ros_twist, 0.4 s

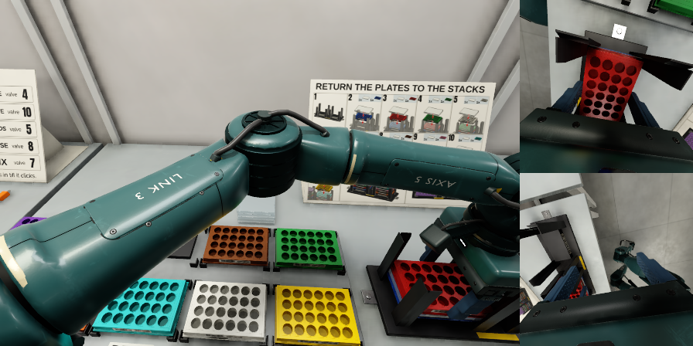R 287 -364 172, 0 1 -100, -95 -31 0, 104. L 397 -177 57, -2 2 -100, 96 29 -1, 80. Base. Head 21 39. Camera 110 30 441, 73 27 -62, 35 -94 0

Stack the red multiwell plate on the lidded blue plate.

right_twist: {linear: {x: 0.000, y: 0.000, z: 0.000}, angular: {x: 0.00, y: 0.00, z: 0.00}}
right_gripper: {position: 0.104}
left_twist: {linear: {x: -0.001, y: 0.002, z: 0.000}, angular: {x: -0.02, y: 0.00, z: 0.00}}
left_gripper: {position: 0.104}
cmd_vel: {linear: {x: 0.000, y: 0.000}, angular: {z: 0.000}}
head: {pan: 0.00, tilt: 0.00}
